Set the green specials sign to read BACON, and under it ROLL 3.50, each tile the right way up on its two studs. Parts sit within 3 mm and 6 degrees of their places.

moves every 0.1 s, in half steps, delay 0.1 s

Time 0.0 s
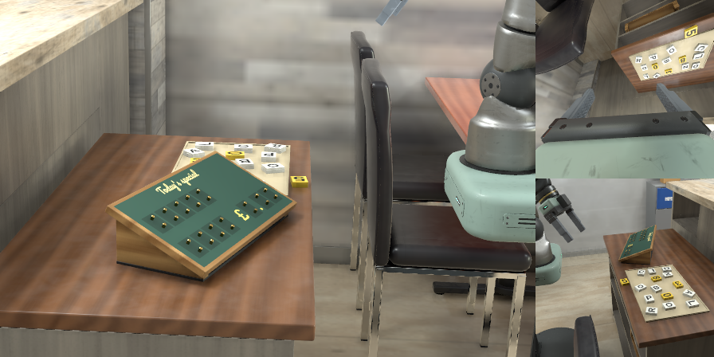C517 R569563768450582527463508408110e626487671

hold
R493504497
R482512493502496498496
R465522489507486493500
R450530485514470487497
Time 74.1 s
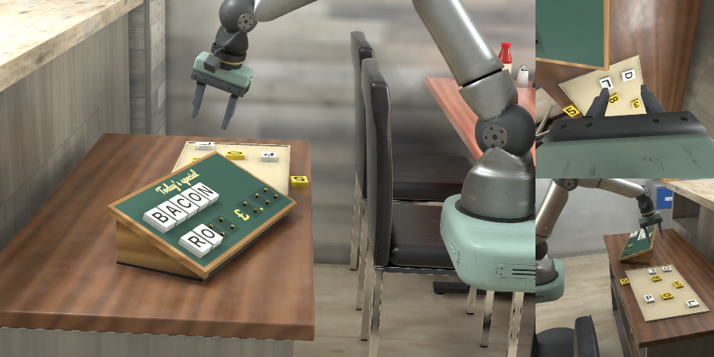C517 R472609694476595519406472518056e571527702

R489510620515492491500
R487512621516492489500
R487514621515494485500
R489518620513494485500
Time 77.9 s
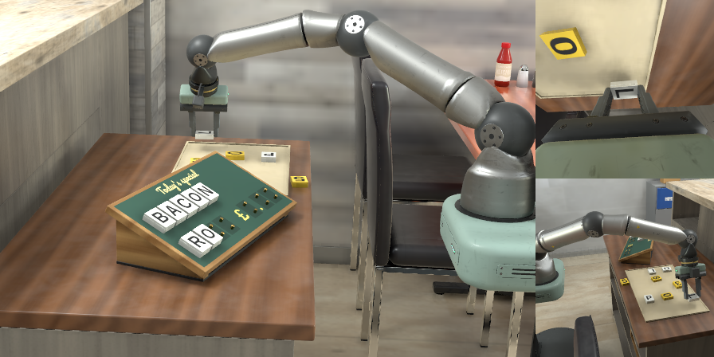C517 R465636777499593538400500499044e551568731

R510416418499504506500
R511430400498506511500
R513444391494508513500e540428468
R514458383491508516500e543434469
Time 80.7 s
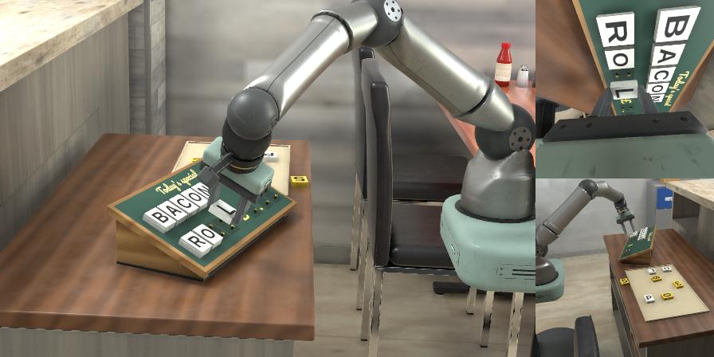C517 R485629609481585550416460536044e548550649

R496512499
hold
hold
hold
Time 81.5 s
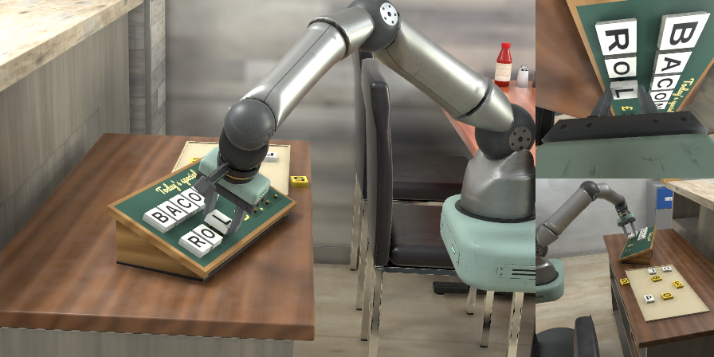C517 R483633609480585549416460537044e546552648

R495512503
R496510503
R496508503
R496508501
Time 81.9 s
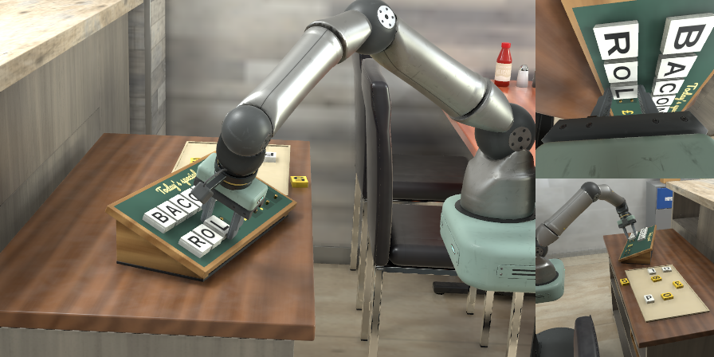C517 R483635610480585548416460537044e545553648

hold
hold
R500502500500500500513
hold
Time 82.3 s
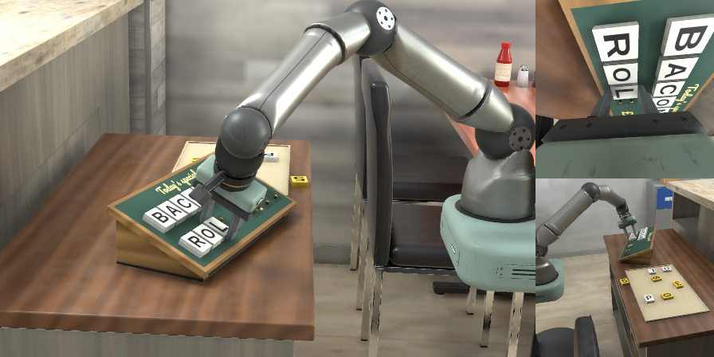C517 R482636610480585549416460537044e545553648

hold
hold
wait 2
R505486497
R511470502
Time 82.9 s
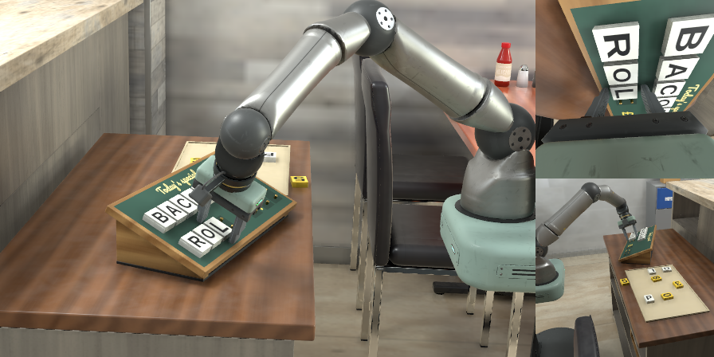C517 R482636610480585549416460537057e545553648

R512454528499492496500e514462538
R506444562496482493500e522444569
R501446587490464490500
R499454596485448487500
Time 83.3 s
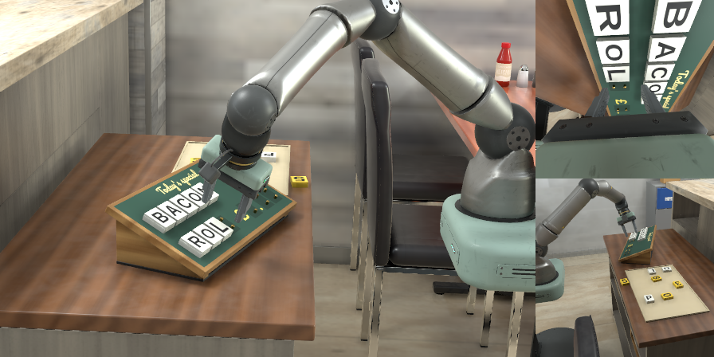C517 R484627616479586546413462532057e549545656

R496460603481440487500
R496464603482436489500
R497466607486434491500e567458613
R497470609493434493500e561474604
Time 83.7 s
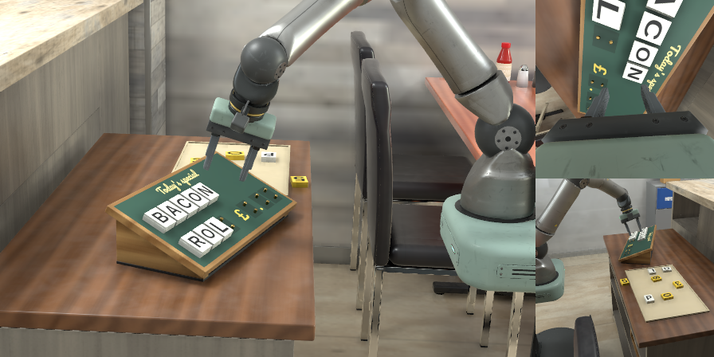C517 R483618639471593524404472494057e562530681

R494476613503434495500e555484591
R494480615514434497500e546492577
R495490617520436496500
R497498617526438497500
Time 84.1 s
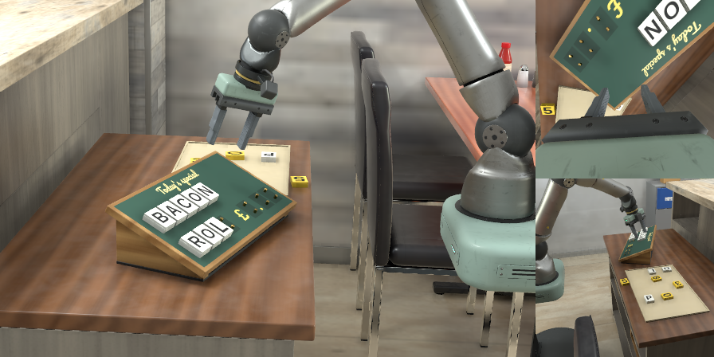C517 R482612663467594509418477447057e574526702

R496512615527436501500
R496526613525436503500
R498550604524436506500e521528575
R499570588520438506500
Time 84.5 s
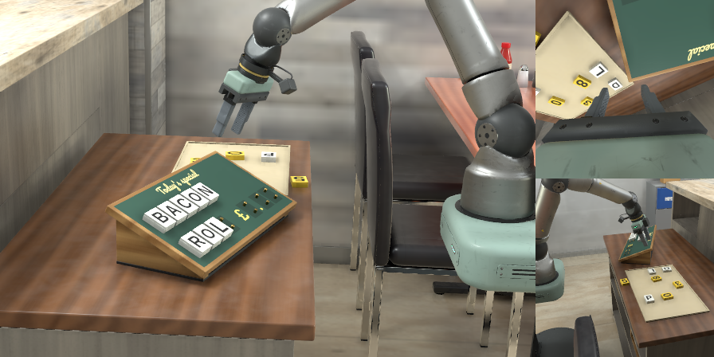C517 R482614689462592510453490412057e582527716

R498584564513450506500
R499586537507466505500
R499568516505482503500
R500542508502494502500
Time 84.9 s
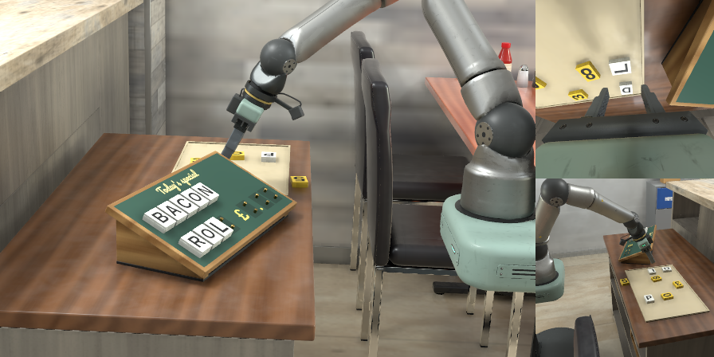C517 R481632703456590504490499401057e582536730

R500520500500498500500
hold
hold
hold
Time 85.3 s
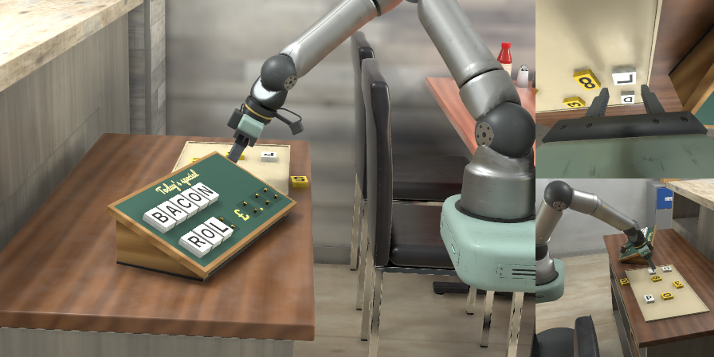C517 R481638704455589503493500400057e580538731

R500506500
R500516498
R500528498
R500534500
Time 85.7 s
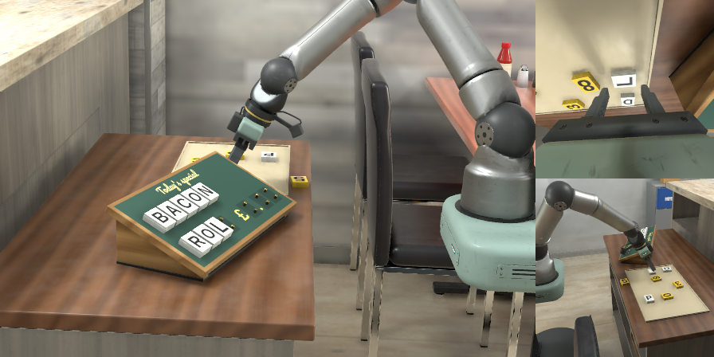C517 R481640704455589503493500400057e579538731

R502528500
R502518500
hold
hold
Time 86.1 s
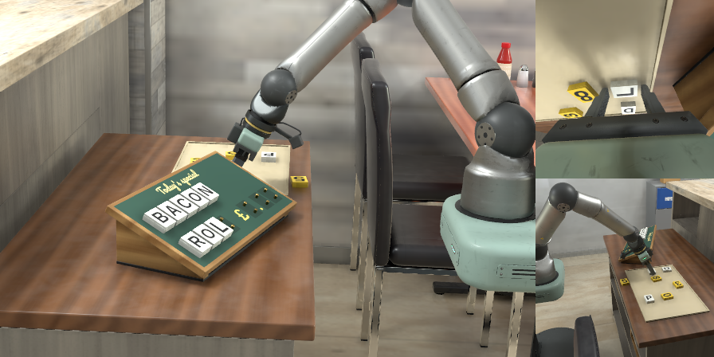C517 R482645704455589503493500400057e576540731

R500500500
R500500500500500500478
hold
R500500500
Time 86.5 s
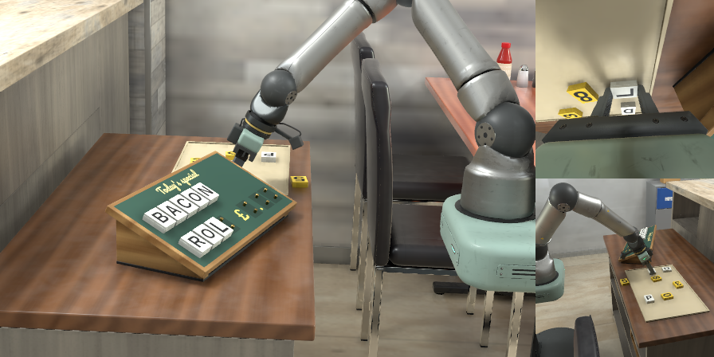C517 R482645704455589503493500400044e576540731

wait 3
R500488500
R500470500e515494505
R501442496502496500500e527486505
R500420488502492500500e536478499
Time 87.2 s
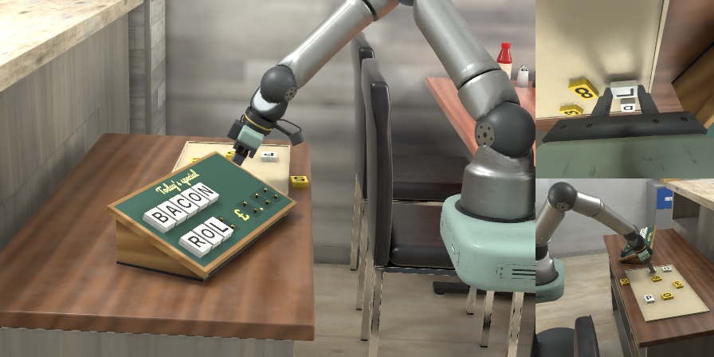C517 R481642704455589503493500400044e577539731

R502406471504482499500e536478497
R503402455508472498500e530482498
R506410436509466496500
R506420419511462494500
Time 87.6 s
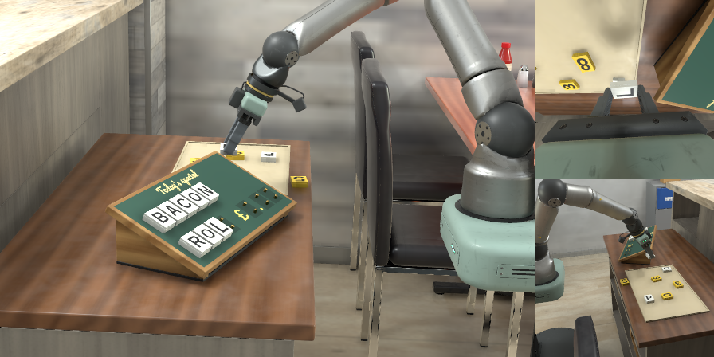C517 R482623698455589501507504400044e585535730

R508432409511462494500
R509444402511462496500
R512456396511462496500
R513466389510462498500
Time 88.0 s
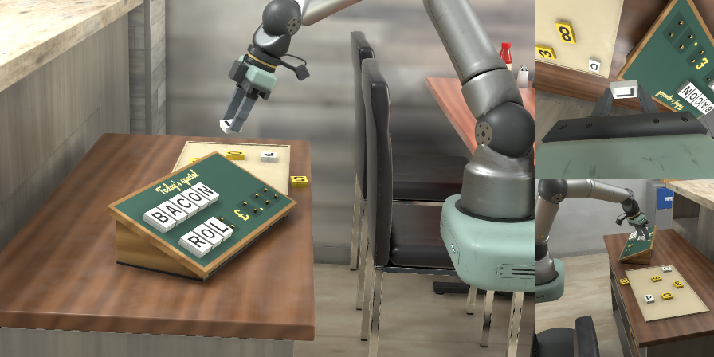C517 R484607678459591496535512407044e583532726

R514478387508460500500
R516488387507460505500
R516500385504460511500
R516512385503460516500e468506474
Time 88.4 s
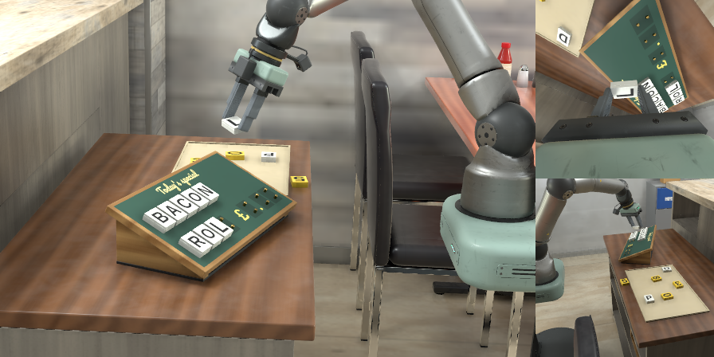C517 R487601653461592491561518423044e576532719

R517528391502462518500
R514542395502462520500
R510560408504464520500
R503578424505466517500
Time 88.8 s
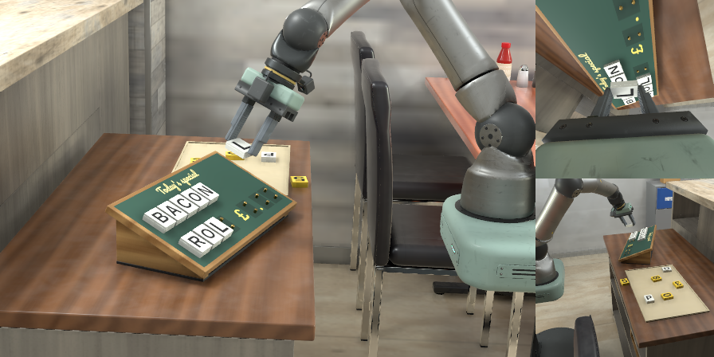C517 R491607629453586480578530445044e569533711

R495586452505474513500e453524469
R487582476502484508500e453530481
R487562494501494504500e466526491
R488538502500498502500e481516496
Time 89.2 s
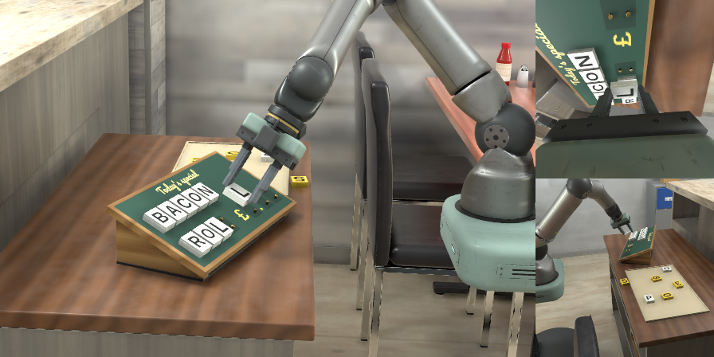C517 R490625617449582473584540462044e559537704

R493520504e489510498
R495510505
R498504502
hold
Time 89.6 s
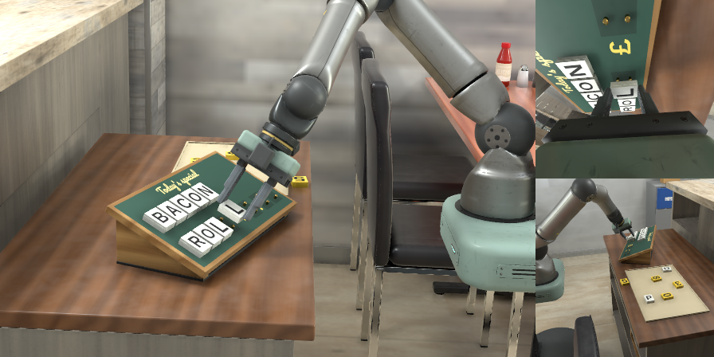C517 R488631617449582473584540463044e556540703

R500502500
hold
hold
hold
R496506501
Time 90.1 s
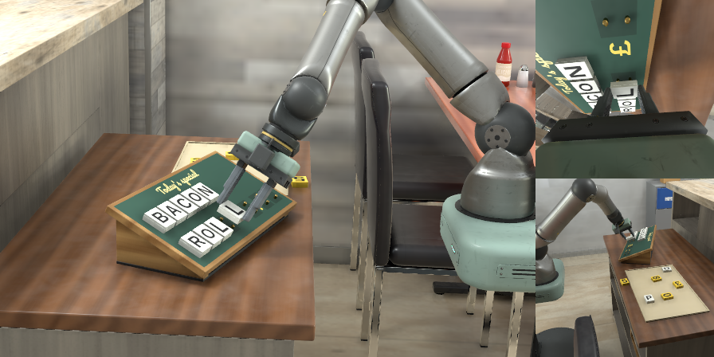C517 R488631617449582473584540463044e556540703

R494514501502500498500
R494516501
R494514501
R494512501
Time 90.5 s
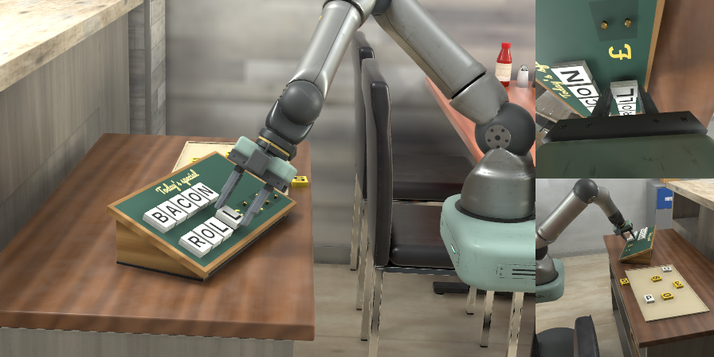C517 R487634617450582474584540464044e554541703

R495510503
R496508503
R498506500
R498504500
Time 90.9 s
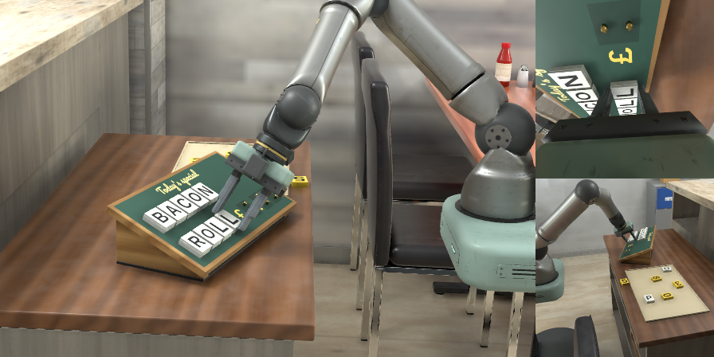C517 R486636618450582474584540464044e553543703

hold
hold
R500502500500500500513
hold
hold
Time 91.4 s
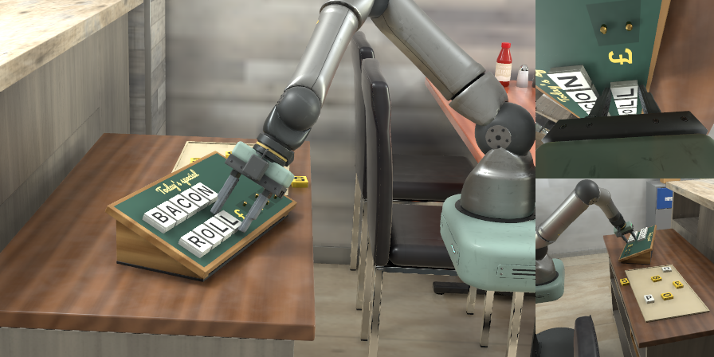C517 R486636618449582473584540464057e553543703

hold
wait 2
R506488499
R510470498500502500500
R514444507495508497500e533474514
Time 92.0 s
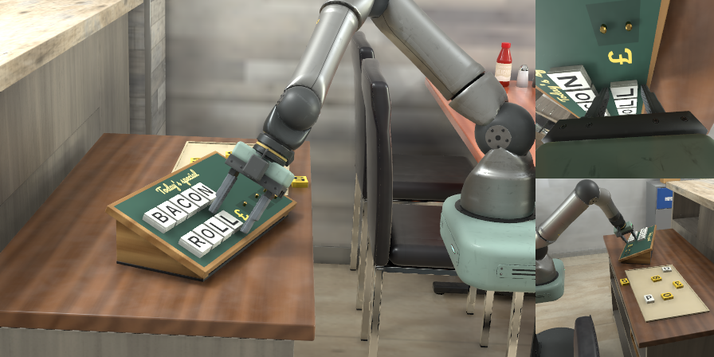C517 R486635618450582473584540464057e553542703

R513426524491518494500e546468528
R503428548483534487500
R494442562476548480500
R487460568473556479500
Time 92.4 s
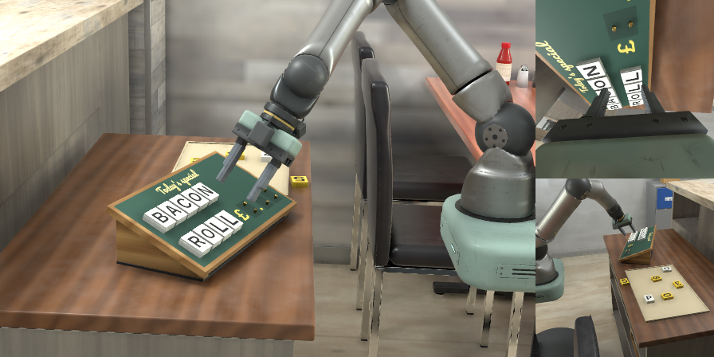C517 R489621623450583475579532448057e562536708

R486472564475556478500
R486478562476556480500
R484482564478558480500
R484484564480560480500
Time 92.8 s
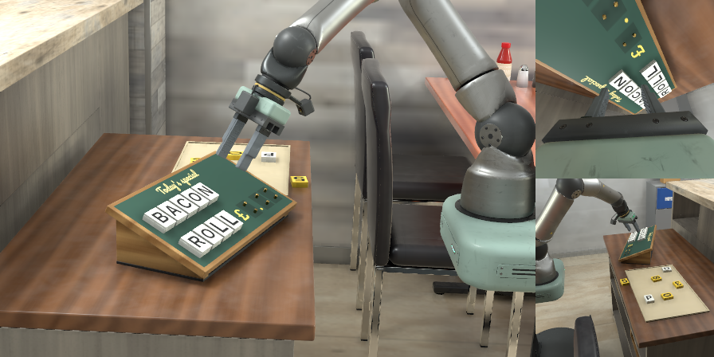C517 R486614638454586479553507415057e570533714

R484488564480560482500e516496511
R486490564480560483500e516496507
R485492566480562483500
R484492564481560485500
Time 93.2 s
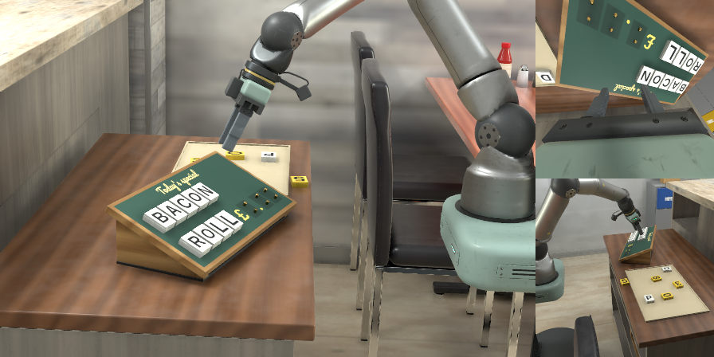C517 R482611652458590485508487401057e574532716

R485494566481560487500
R485496566482562489500
R484498564482562491500
R485500566482562491500
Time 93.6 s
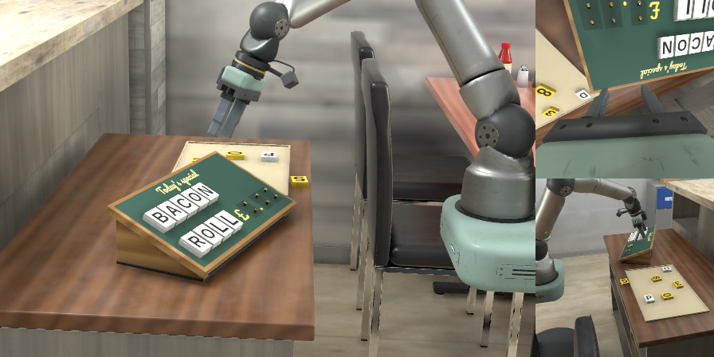C517 R479609667462592490461474412057e577530715

R485500568482562493500
R487502566481562496500
R485504566479562496500
R485504566479562496500
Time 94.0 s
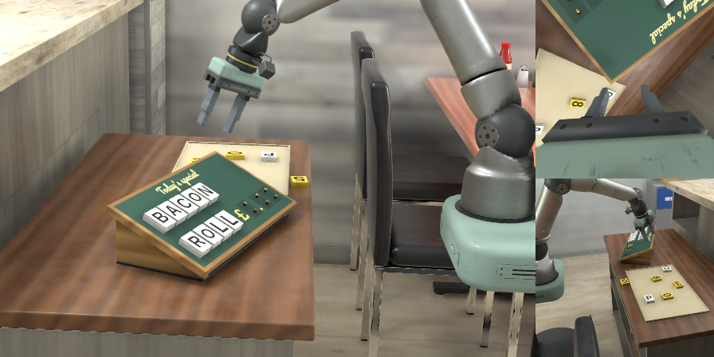C517 R476609681463593495424466445057e579528714

R485506566479562498500
R486508564477562498500e498504511
R486508564477562498500e497508515
R487512566477560498500e496508511
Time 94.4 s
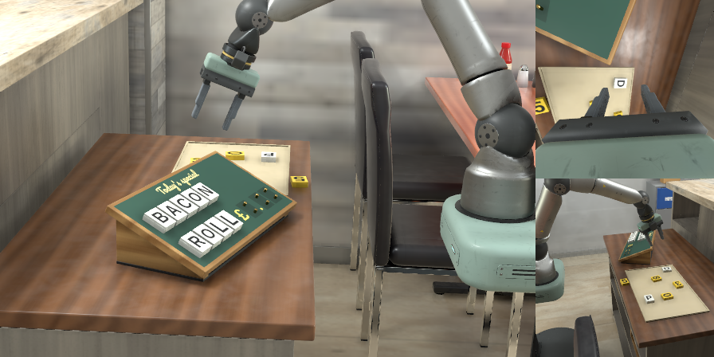C517 R472611696463593496408463493057e579529716

R486512564475560499500
R486514564475560499500
R486516564475560499500
R488520562475560497500
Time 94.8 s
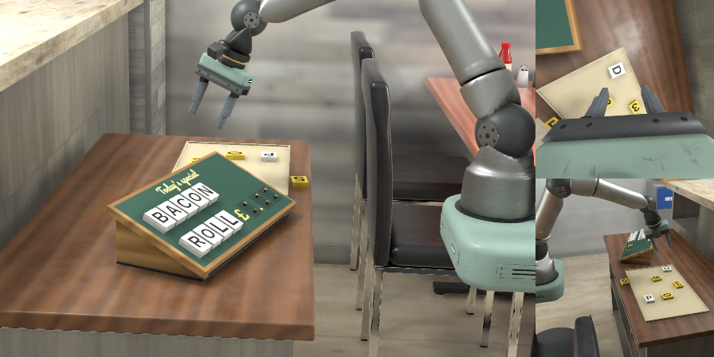C517 R469613710462593496416467543057e577531718

R488522562475560497500
R487524560477560496500
R488528562477562496500
R488536562479562496500
